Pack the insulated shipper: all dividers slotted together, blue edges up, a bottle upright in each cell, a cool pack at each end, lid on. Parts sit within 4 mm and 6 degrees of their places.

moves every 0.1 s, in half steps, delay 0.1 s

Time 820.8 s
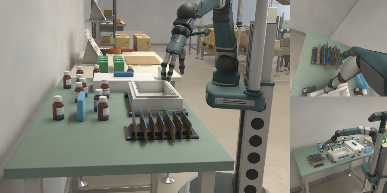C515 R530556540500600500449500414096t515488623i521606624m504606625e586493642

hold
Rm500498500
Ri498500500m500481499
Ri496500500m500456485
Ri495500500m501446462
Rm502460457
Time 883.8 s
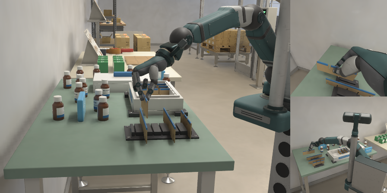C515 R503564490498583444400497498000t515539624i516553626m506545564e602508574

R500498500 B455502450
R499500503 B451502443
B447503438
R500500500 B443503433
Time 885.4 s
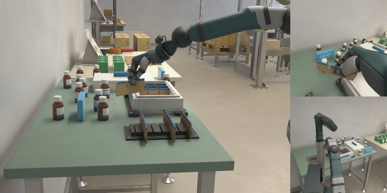C515 R492564545455583466437497577000t515539624i516553626m506545564e620508518

B431506421
B433506424
B435505427
B438505431
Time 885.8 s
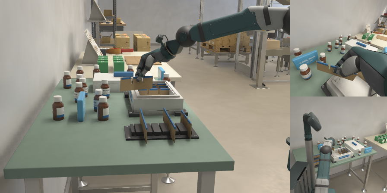C515 R497564559449583477455497589000t515539624i516553626m506545564e617508507

R500500500 B442504435
B445504440
B449503444
R500500500 B453503450
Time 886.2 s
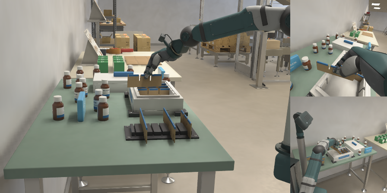C515 R506564572445583489477497597000t515539624i516553626m506545564e610508492

R500500500 B458502455
B463502461
B468502466
B473501473
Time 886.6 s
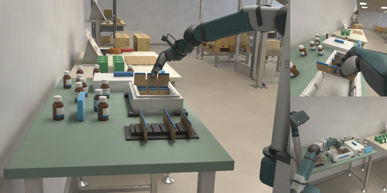C515 R511564578444583497489497599000t515539624i516553626m506545564e605508487

R500500500 B478501481
R499500498 B484501486
R499500498 B489501490
hold
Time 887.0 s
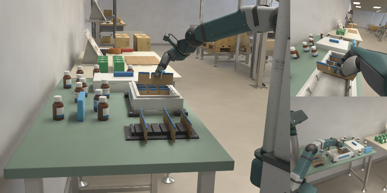C515 R515564581444583501497497600000t515539624i516553626m506545564e601508482

hold
hold
hold
R500498500
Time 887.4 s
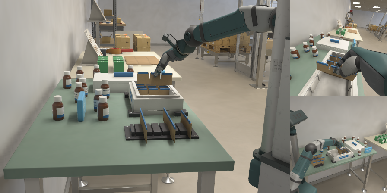C515 R514564580444583501497497600000t515539624i516553626m506545564e600508482

hold
hold
hold
hold
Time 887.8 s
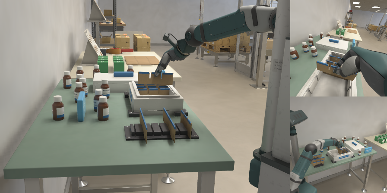C515 R515564581444583501497497600000t515539624i516553626m506545564e601508482

B500500500
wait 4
R497508485498500501500
R497516473498500504500
R498520479
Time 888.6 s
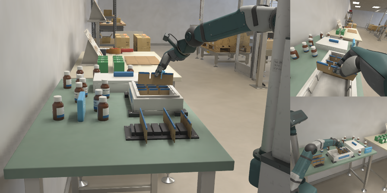C515 R514566579443582500497498600000t515539624i516553626m506545564e601507481

R501520494
R506518501
R508512502
R507518500500500500500
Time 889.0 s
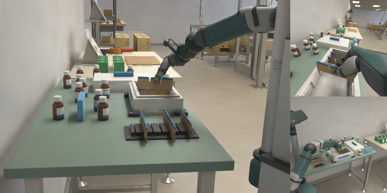C515 R515570577443582501498498600000t515539624i516553626m506545564e601506481

R503526501
R500520500
hold
hold
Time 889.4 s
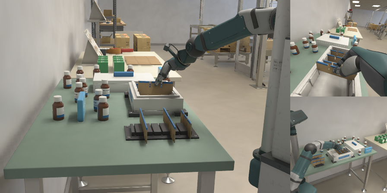C515 R515573577443582501498498600000t516539624i516553626m506545564e600507481

R503500501
R503504501
R500516500
R500532500
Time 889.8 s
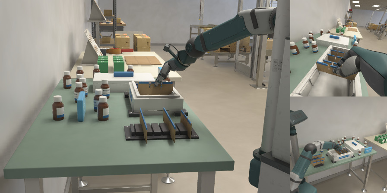C515 R515574577443582501498498600000t516539624i516553626m506545564e600507481

R500540500
R497540499
R499526498
R500512500t500505498i501495498
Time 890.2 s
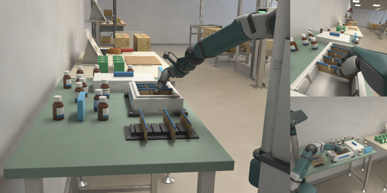C515 R514581577443582500498498600000t516539624i516553626m506545564e599510483

R502504499t500502499i500498499
R500502500t500499500i500501500
Rt500497500i499503500
Rt500495500i499505500
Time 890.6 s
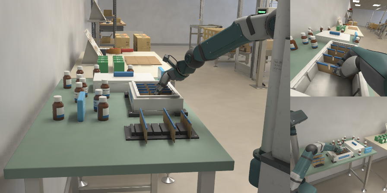C515 R514583577443582500498498600000t515538624i516554626m506545564e599510484

Rt500494500i499508500m500500502
Rt500497500i499505500m500497505
Rm500498505
Rt500501500m500500503
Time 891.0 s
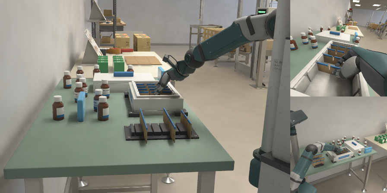C515 R514583577443582500498498600004t515533624i516560626m506544567e599510484

Rm500500502
Rm500500502
Rm500499503
Rm500500502
R502496499m500500502
R502474499m500501502
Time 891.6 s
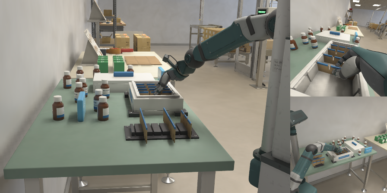C515 R514583577443582500498498600003t515533624i515560626m507543573e599510484

R503452493501498497500
R515450464501492490500
R529460431502484482500
R537476411502478477500
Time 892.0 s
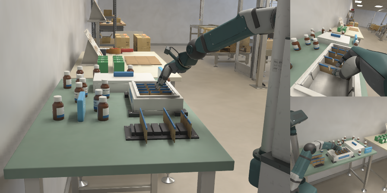C515 R517575572447585498493498600003t515533624i515560626m507543574e601506480

R537490407504476476500
R536500405502474475500
R535504408501474476500
R529510424500478481500
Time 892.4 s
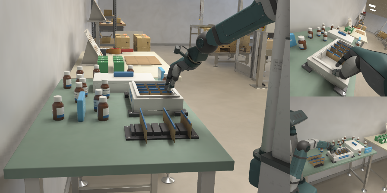C515 R527573550465593492473498596003t515533624i515560626m507543574e610494465

R520516446500484486500
R507514471
R501506490
hold
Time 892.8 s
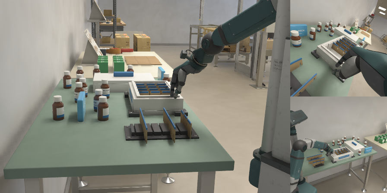C515 R530576543471595490466500594003t515533624i515560626m507543574e612492462

hold
hold
B503500504
B509500511
B516500518
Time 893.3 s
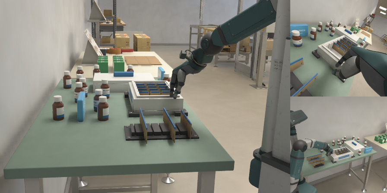C515 R529576542471595489465500594003t515533624i515560626m507543574e613492463

B523500525
R502498499500498500500 B529501532
R499498498 B535501539
R499500498 B540501545
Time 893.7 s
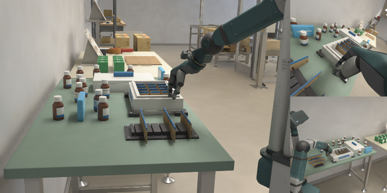C515 R528576540473595487457500590003t515533624i515560626m507543574e617492467

B545502552
B550503559
B555503564
R500500500 B559503568
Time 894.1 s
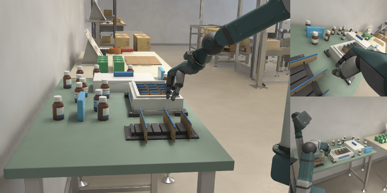C515 R526576535475595483442500582003t515533624i515560626m507543574e626492477

B563504573
B566505578
B568505580
B570505581
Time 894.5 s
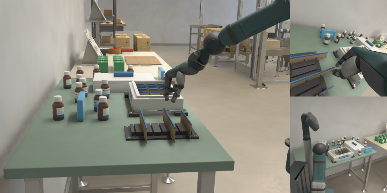C515 R526576528480595477425500567003t515533624i515560626m507543574e635492493

B571505583
B571506584
R499500498 B571506584
B571506581
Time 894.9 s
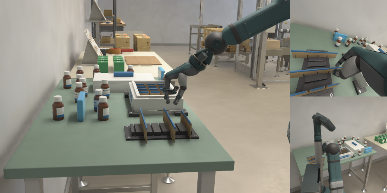C515 R527576519486595473411500546003t515533624i515560626m507543574e642492514

B570505579
B568505578
B565505577
B562505573
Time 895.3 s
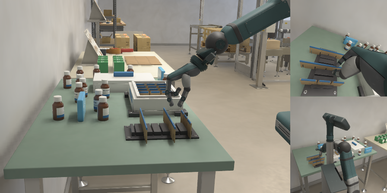C515 R530576513493595470403500523003t515533624i515560626m507543574e642492535

B558505567
B554504561
B550503556
B545503550
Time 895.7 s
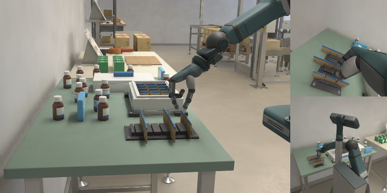C515 R533576507500595469400500501003t515533624i515560626m507543574e638492556

R500500500 B539503545
R500500500 B533502537
R500500500500500500500 B527502528
B521501520
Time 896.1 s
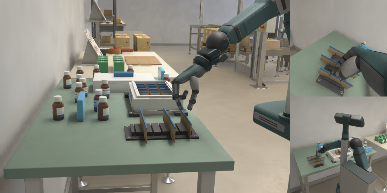C515 R536576504503595470401500489003t515533624i515560626m507543574e635492564

R500500500 B514501513
B508501507
hold
hold
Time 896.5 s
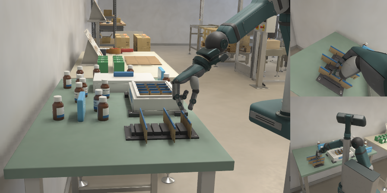C515 R536576505504595470401500486003t515533624i515560626m507543574e632492569

R501498502
hold
hold
hold
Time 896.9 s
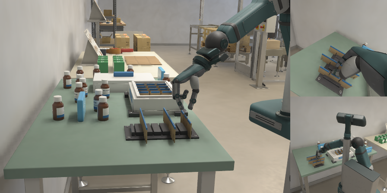C515 R536576505504595470401500486003t515533624i515560626m507543574e633492569

hold
R500500500
hold
hold
B500500500
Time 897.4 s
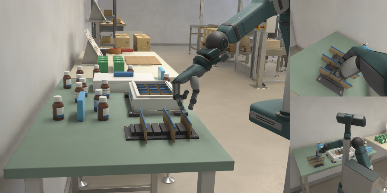C515 R537576505504595470401500486003t515533624i515560626m507543574e633492569

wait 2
R504516517500502500500
R506534532
R505544526503502501500
R502544511t500505500i501494500
